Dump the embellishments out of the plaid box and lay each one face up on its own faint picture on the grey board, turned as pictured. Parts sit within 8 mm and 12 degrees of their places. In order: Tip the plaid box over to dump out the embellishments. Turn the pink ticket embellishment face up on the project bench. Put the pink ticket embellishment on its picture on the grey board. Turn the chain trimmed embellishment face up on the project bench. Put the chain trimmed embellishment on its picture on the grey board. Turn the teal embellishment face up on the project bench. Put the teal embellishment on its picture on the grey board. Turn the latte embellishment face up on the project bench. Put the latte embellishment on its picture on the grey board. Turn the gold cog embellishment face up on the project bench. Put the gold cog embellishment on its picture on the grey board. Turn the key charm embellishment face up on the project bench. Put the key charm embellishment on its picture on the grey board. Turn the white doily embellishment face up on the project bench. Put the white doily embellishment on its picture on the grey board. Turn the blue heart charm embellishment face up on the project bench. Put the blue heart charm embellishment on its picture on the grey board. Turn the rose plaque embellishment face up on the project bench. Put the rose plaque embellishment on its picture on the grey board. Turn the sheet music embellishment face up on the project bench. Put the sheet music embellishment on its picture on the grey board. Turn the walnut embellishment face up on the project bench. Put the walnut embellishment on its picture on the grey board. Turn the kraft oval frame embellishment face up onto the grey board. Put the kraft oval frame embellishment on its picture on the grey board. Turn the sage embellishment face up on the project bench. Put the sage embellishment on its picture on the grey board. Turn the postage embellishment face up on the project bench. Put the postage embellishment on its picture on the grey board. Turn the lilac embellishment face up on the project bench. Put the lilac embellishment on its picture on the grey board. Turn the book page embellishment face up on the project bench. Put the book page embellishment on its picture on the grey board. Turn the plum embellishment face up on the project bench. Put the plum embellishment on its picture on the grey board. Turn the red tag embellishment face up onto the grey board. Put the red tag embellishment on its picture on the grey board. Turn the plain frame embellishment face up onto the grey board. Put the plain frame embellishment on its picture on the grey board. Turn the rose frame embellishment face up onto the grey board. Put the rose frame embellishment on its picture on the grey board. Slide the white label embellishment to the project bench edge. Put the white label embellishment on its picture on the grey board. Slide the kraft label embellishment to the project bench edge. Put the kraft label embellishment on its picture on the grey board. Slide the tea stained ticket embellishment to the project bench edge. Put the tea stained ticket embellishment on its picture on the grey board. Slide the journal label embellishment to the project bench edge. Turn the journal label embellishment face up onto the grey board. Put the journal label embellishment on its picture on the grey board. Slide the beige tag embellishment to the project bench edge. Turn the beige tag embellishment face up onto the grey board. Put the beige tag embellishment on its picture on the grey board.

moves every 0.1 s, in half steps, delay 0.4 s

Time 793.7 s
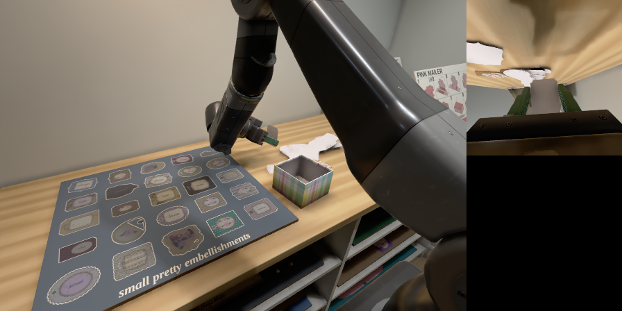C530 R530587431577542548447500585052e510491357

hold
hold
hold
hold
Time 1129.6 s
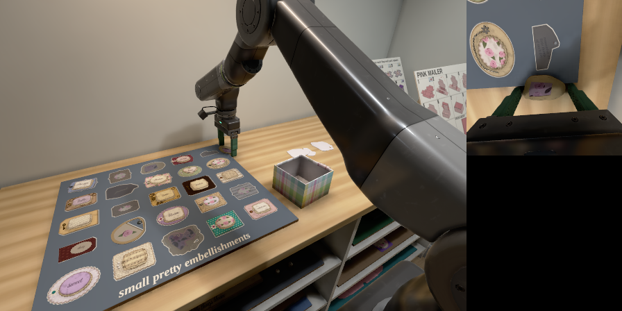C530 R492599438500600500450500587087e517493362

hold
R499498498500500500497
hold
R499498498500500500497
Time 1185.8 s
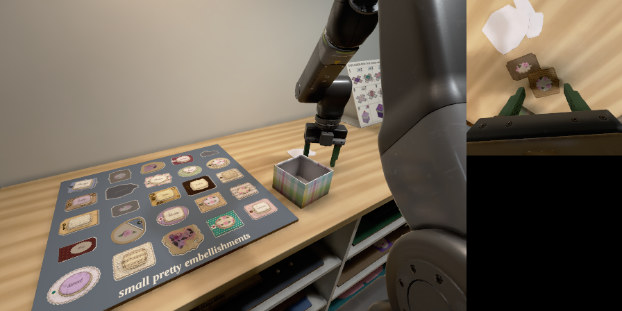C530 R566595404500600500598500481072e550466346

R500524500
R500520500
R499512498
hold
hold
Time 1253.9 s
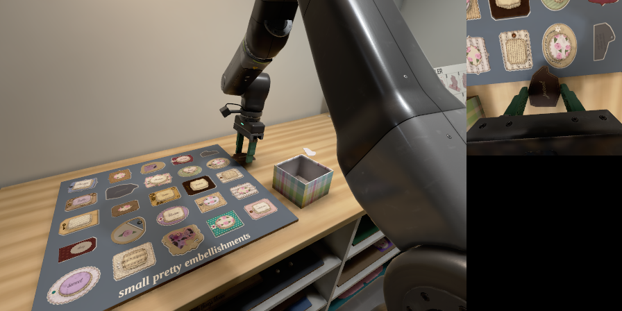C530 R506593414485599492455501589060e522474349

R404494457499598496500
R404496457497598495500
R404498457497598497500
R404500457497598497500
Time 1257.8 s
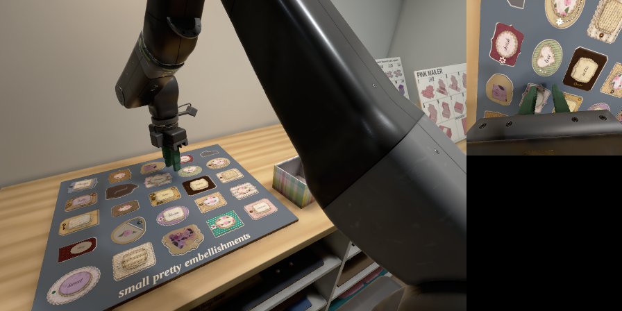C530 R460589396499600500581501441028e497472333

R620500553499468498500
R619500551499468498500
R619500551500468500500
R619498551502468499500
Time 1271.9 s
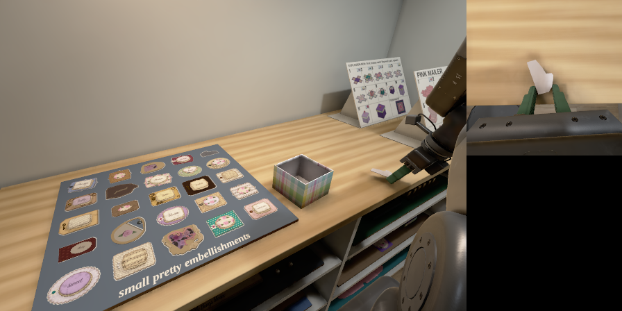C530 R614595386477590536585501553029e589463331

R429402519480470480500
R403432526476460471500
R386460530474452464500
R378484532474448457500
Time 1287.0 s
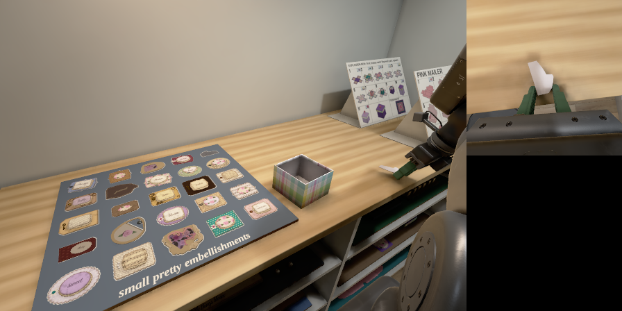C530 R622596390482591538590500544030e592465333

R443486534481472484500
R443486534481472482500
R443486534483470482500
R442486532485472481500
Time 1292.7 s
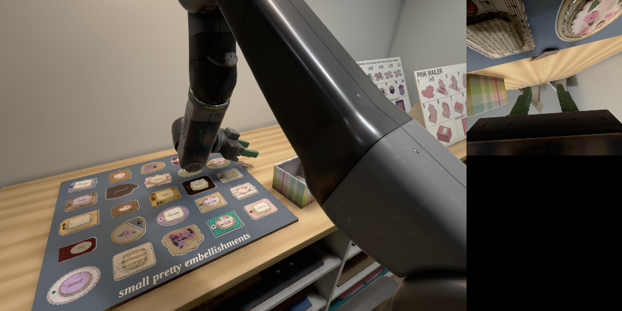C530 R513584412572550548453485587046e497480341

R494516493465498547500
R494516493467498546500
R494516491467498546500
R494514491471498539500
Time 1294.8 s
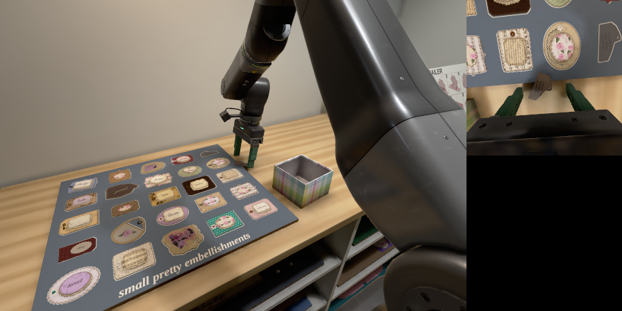C530 R505598415484598491452500588080e522477352

hold
R499498498500500500497
hold
hold
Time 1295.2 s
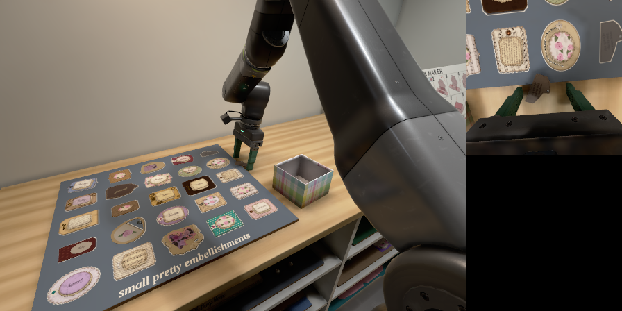C530 R505599415483598491452500588080e522478352

R501498498500500500497
hold
R499498498500500500497
hold
R499500498500500500497
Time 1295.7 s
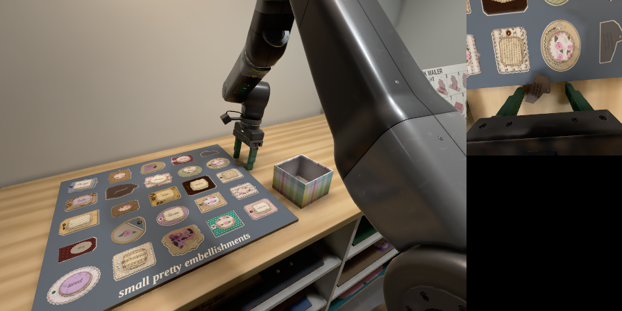C530 R505599415483598491452500588074e522478352

hold
R502498499502500499497
hold
R499498498500500500497
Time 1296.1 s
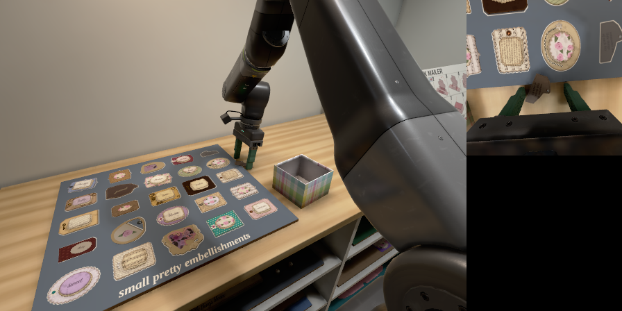C530 R505599415483598490452500588068e522478353

hold
R499498498500500500497
hold
hold
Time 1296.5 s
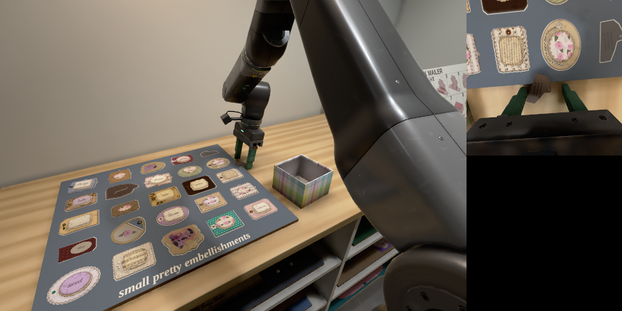C530 R505599415483598491452500588062e522478352

R499500498500500500497
hold
R499498498500500500497
hold
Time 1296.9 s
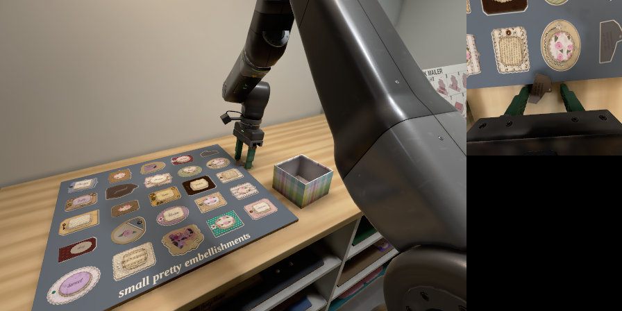C530 R505599415483598491452500588059e522478352

R501498498500500500497
hold
R499498498500500500497
R499498498
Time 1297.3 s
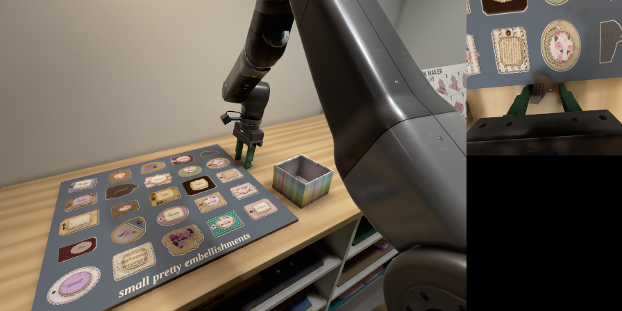C530 R505599415483598491452500588053e522478352

R499498498500500500497
hold
R501500498500500500497
hold
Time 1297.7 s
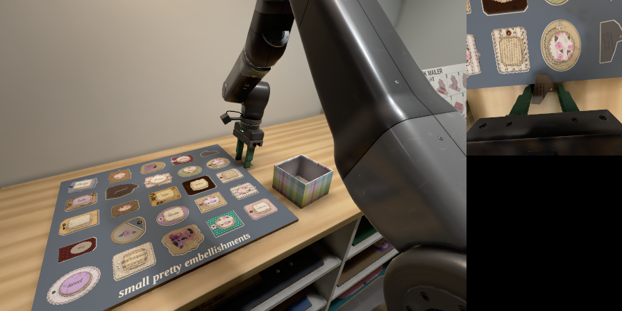C530 R505599415483598491452500588047e522478352

R500498500502500499497
hold
R499498498
hold
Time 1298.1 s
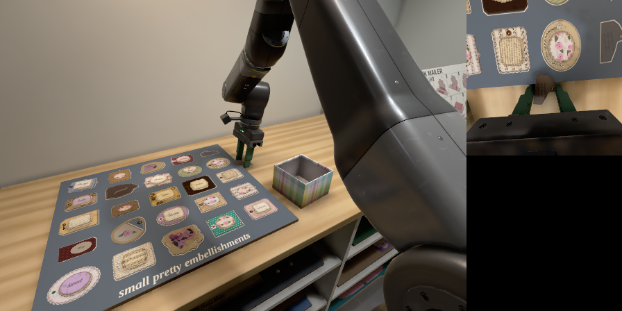C530 R505599415483598490452501588041e522478353

hold
R499488498
R501476498
R501472498
R499476498
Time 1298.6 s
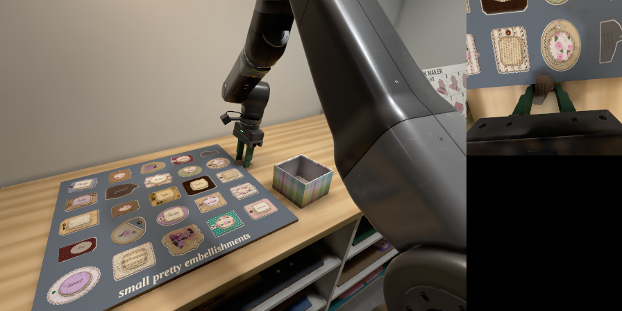C530 R505599415484598491452500588040e522478352

R499486498
R499494498
hold
hold
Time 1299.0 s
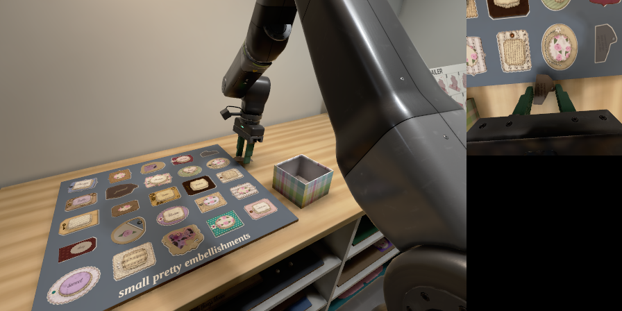C530 R505594415484598491452500588040e522475350

R489494505501498498500
R473488515503494495500
R453490525506490490500
R436494534507486488500
R426496540508484490500
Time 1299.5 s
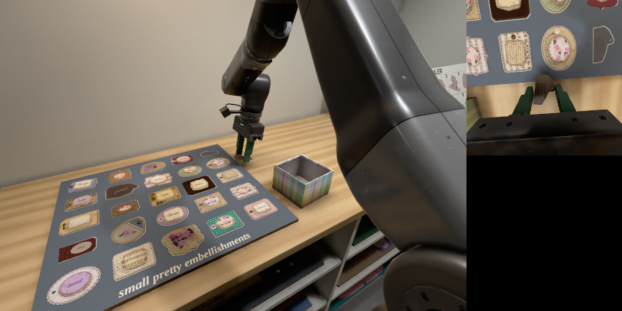C530 R505594415484598491452500588040e522475350

R425500543508484490500
R426500540508484490500
R431502537508484492500
R451510527507490496500
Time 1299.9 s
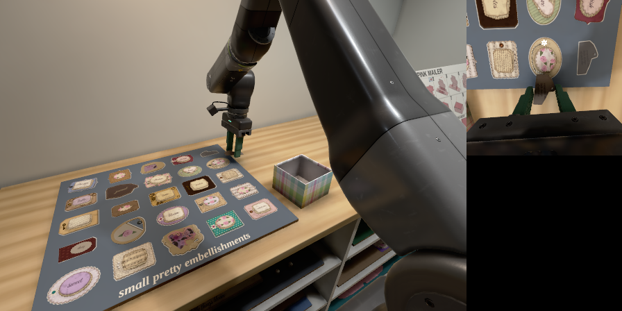C530 R495592420491599494446500584040e515478351

R475518515504494499500
R491512505502498499500
hold
hold
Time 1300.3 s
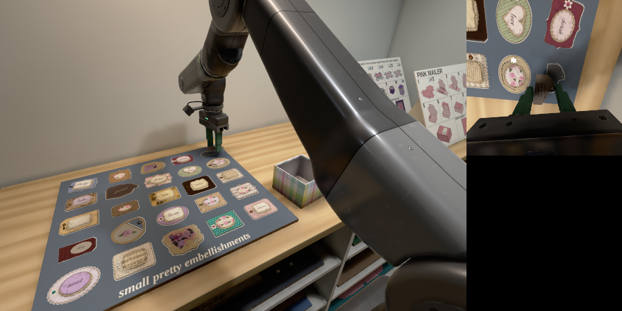C530 R479592430499600498436501576040e504489353

R502498499
R502500499
R501504498
R501508498
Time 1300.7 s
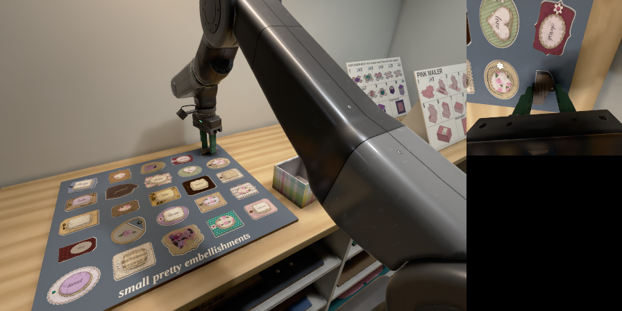C530 R475595432500600500434500575040e502493354

R499508498
R500506500500500500507
hold
R501500498
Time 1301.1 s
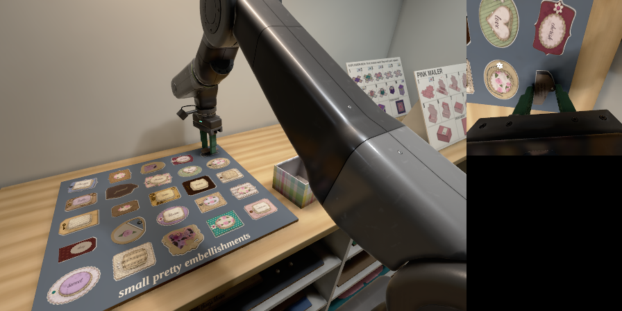C530 R475596432500600500434500575040e502493354

hold
hold
hold
hold
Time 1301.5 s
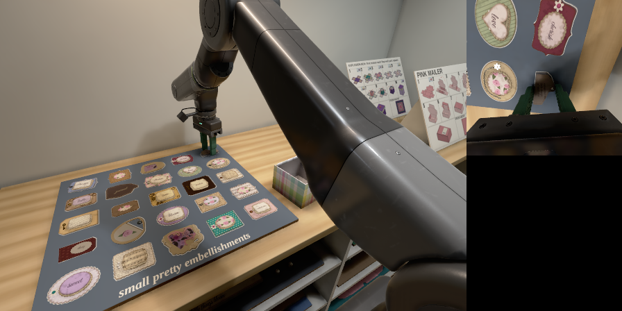C530 R475597432500600500434500575040e502494355

hold
R509482494
R519464485500500500533
R544450463
R572446444
R591446430
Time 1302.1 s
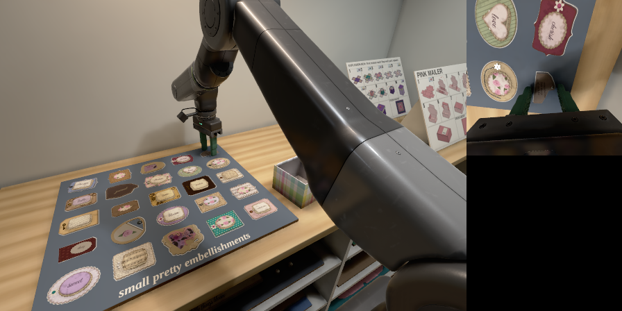C530 R475597432500600500434500575047e502492354

R598454424
R599462422
R601466421
R603466421
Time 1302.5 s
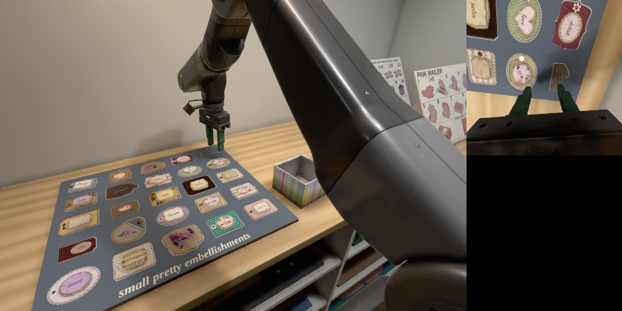C530 R485588424500600500434500575057e508480349

R601466419
R601468419
R601468421
R601468421
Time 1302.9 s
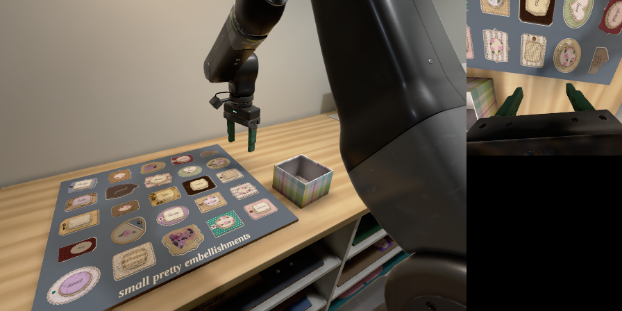C530 R510578405500600500434499575080e524459333

R601468419
R601468421
R601468421
R598472424
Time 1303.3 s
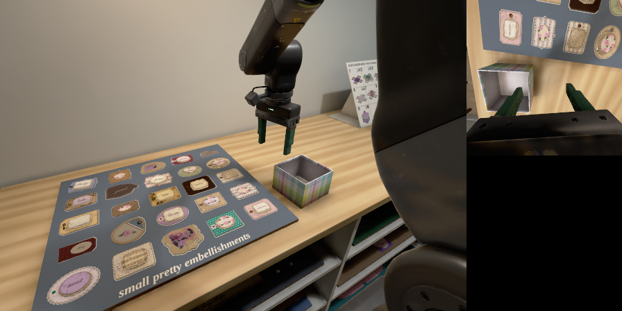C530 R532571388499600500434499575080e537448318

R591478428
R567488447
R541496468
R519500487
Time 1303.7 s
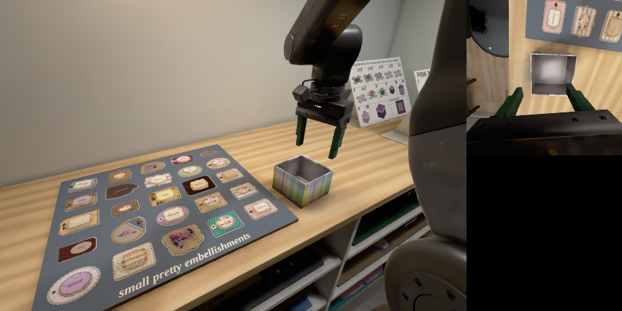C530 R555564370499600500434499575080e547441302

hold
R500500500
hold
hold
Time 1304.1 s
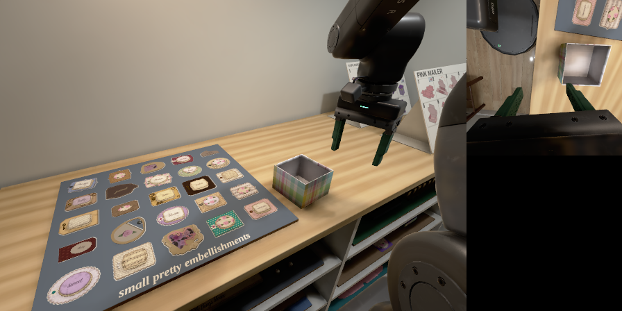C530 R567562360499600500434499575080e550439296

hold
R498500501
hold
hold
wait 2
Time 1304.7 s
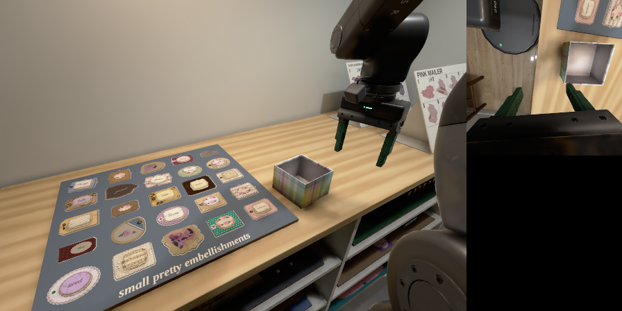C530 R568562360500600500434500575080e550439296

hold
hold
hold
hold
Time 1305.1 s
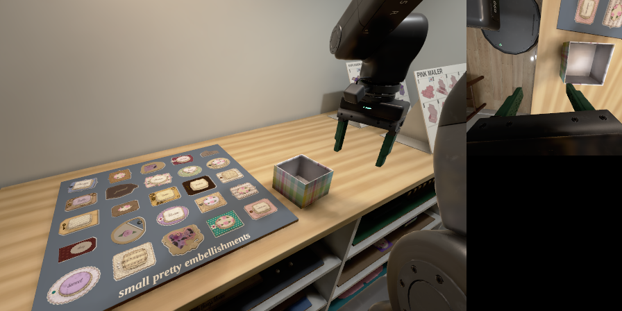C530 R568563361500600500434500575080e550439297

hold
hold
hold
hold
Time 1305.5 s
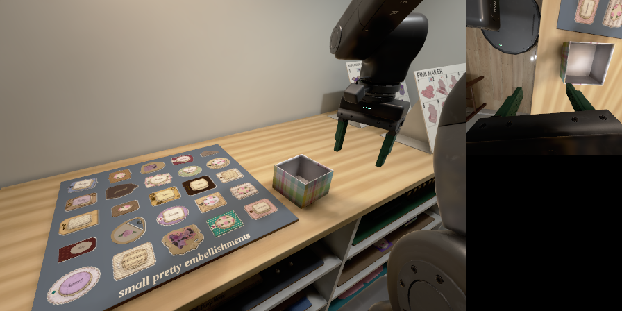C530 R568563361500600500434500575080e550439297

done
